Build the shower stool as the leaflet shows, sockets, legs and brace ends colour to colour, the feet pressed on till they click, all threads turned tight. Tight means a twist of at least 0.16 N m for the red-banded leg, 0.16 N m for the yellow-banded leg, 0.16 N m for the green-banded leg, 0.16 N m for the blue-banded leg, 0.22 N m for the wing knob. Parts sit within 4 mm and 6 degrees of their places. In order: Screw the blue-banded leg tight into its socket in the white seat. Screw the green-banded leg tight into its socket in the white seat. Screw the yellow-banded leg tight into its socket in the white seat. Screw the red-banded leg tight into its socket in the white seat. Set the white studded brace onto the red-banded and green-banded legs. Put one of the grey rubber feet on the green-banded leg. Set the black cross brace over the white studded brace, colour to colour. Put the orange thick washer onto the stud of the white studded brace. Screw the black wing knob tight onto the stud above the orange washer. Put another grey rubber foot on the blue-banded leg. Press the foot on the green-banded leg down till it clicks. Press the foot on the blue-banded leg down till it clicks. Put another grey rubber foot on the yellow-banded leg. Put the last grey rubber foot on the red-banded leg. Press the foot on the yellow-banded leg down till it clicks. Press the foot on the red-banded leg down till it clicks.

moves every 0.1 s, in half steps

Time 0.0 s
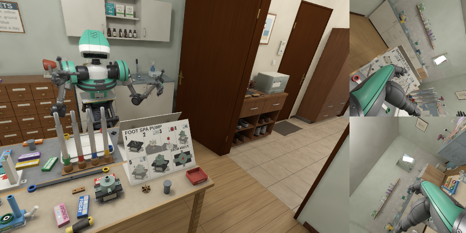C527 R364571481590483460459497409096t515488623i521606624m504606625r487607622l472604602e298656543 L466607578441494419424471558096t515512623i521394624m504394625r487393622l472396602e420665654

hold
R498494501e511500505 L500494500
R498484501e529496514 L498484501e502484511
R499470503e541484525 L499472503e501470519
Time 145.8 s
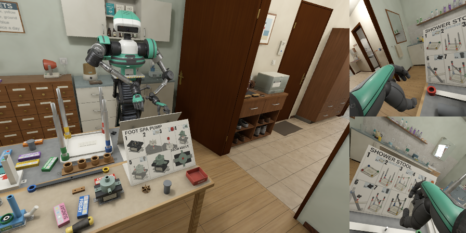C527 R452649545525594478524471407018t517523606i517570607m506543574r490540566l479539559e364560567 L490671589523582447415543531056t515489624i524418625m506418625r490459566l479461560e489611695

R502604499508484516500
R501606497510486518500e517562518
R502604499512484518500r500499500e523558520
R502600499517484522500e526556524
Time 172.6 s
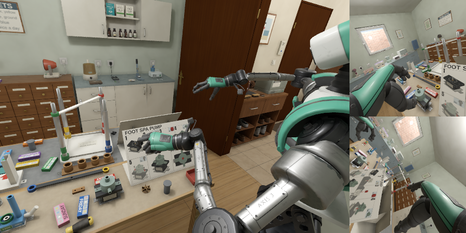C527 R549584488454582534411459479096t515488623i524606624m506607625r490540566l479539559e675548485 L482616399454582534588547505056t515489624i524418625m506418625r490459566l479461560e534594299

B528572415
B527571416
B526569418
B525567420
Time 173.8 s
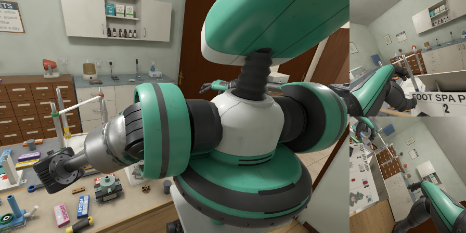C527 R558584482482582554415460533096t515488623i524606624m506607625r490540566l479539559e658548403 L452616447481582554575547454056t515489624i524418625m506418625r490459566l479461560e434594337

B513539455
B511535460
B510530465
B508525470
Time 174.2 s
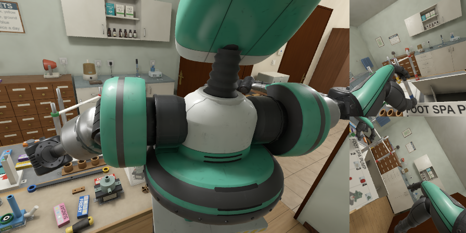C527 R559584480489582556420460544096t515488623i524606624m506607625r490540566l479539559e649548390 L450616458489582556569547445056t515489624i524418625m506418625r490459566l479461560e419594351

B507520476
B505515482
B503511488
B501506493
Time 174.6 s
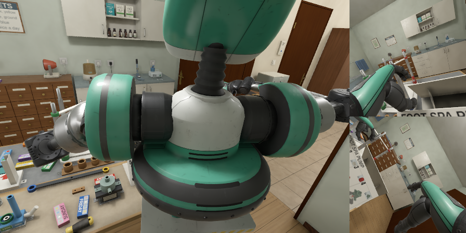C527 R560585479492582556422460548096t515488623i524606624m506607625r490540566l479539559e645548384 L449616463491582557566547442056t515489624i524418625m506418625r490459566l479461560e413594358

hold
hold
hold
hold
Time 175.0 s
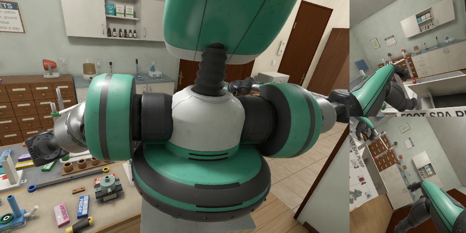C527 R560584479492582556422459548096t515488623i524606624m506607625r490540566l479539559e644548383 L450616463491582557566547442056t515489624i524418625m506418625r490459566l479461560e412594359

hold
hold
hold
hold
hold
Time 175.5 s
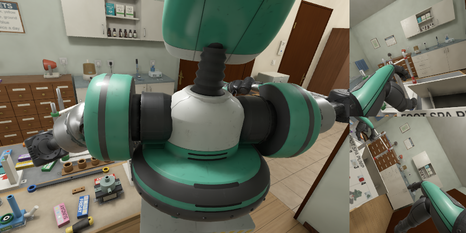C527 R560584479492582556422459548096t515488623i524606624m506607625r490540566l479539559e644548383 L450616463491582557566547442056t515489624i524418625m506418625r490459566l479461560e412594359

R490520485494502506500t500508502i500497501m500497500
R477540470489506512500t500513502i500492501m500491500
R465562456482508517500t500515501i500489501m500488500
R460574448479510519500t499511500i500488500m500488500
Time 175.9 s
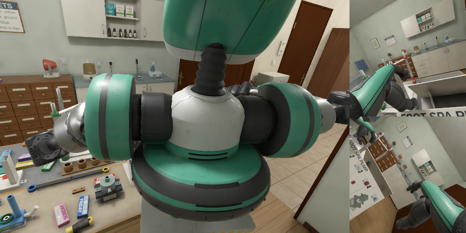C527 R556592474488585551427457553082t516500625i524597626m506598625r490540566l479539559e645550383 L450616463491582557566547442056t515489624i524418625m506418625r490459566l479461560e412594359

R455582441476510521500t499509500i500489500m500488500
R455582441476512521500t500505500i500489500m500488500
R454582442476512521500t500505500i500496500m500495500
R455582444476512521500i500496500m500496500
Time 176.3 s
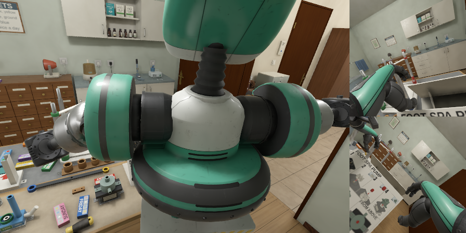C527 R546609461478590538438458566060t515509625i524584626m506584625r490540566l479539559e643555386 L450616463491582557566547442056t515489624i524418625m506418625r490459566l479461560e412594359

R454582442475512520500t500504500i500499500r500500499
R456582443473512518500t500500499r499500500e482536524
R456582443473512518500t500502500i500498500m500498500e479536526
R456582443473512518500t500499500i500499500m501500500
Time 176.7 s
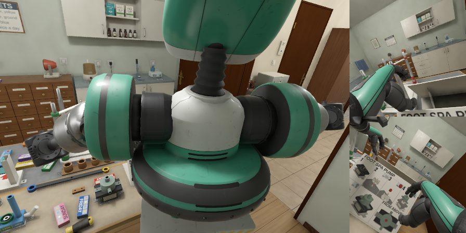C527 R537626449469592523450463578056t515511624i524583626m506582626r490540566l479539559e640563391 L450616463491582557566547442056t515489624i524418625m506418625r490459566l479461560e412594359

R455582441473512518500
R456584443472512516500r501500500
R456582443472512516500
R456582443474512515500m499500500e466558514
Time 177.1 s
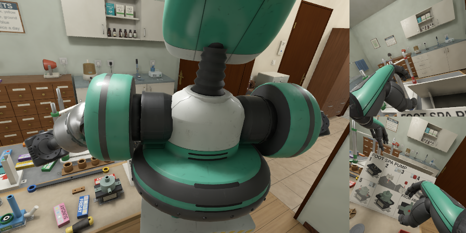C527 R528641438460591510459472587056t515511625i524582626m507582625r490540566l479539559e634574394 L450616463491582557566547442056t515489624i524418625m506418625r490459566l479461560e412594359

R455582441473512513500
R455584444472510512500
R455584444470510513500
R458582444472510512500
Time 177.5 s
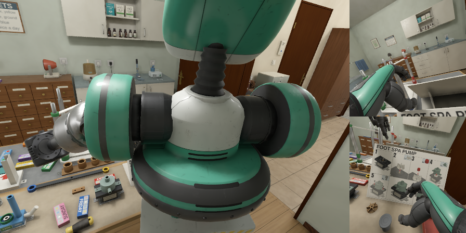C527 R517661424450587494470489595056t515511625i524582626m506582626r490540566l479539559e626587395 L450616463491582557566547442056t515489624i524418625m506418625r490459566l479461560e412594359

R465570451476510511500e464552490
R471554461481508508500
R483530478489504505500
hold
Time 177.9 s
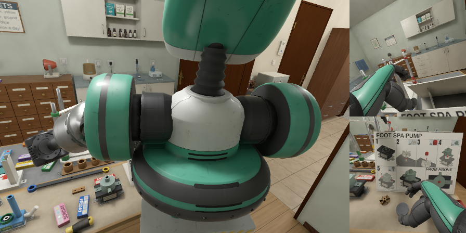C527 R511672415444582485475500597056t515511625i524582626m506582626r490540566l479539559e620596393 L450616463491582557566547442056t515489624i524418625m506418625r490459566l479461560e412594359

hold
hold
hold
R502522499
